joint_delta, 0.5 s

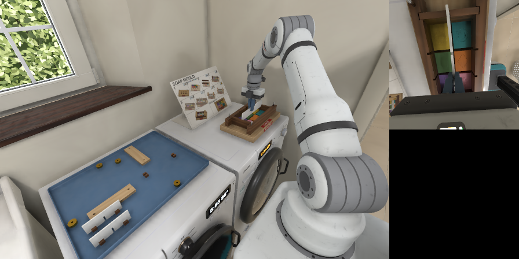R joints 48 51 72 0 57 41, 504 -493 959, -1 0 -100, -100 -2 1, 3. Torso joints 559. Base. Camera 78 351 1424, 61 -57 -54, -71 -70 -7

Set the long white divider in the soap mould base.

R500528507500465500497 B500500500
